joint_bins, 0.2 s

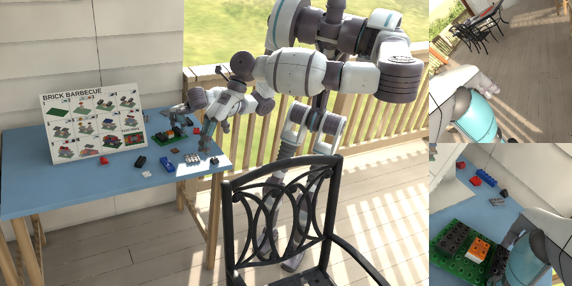R joints -3 8 26 122 -26 -108 77, 310 -560 812, -1 -2 -100, -34 -94 2, 38, tips 21 18 153, 21 95 154, 9 56 78. L joints 107 18 -99 102 -123 80 -90, 682 -126 1127, 0 0 -100, -100 0 0, 119, tips 21 13 152, 30 -130 154, 6 -130 154. Torso joints 551. Base. Camera 1585 393 1803, -72 -42 -56, -54 84 7

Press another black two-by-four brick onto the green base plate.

128 128 128 128 128 128 128 48 127 126 128 127 130 128 128 128 128 128 128 128 128 128 128 128 255 128 128 128 128 128 128 128 128 128 128 128 128 128
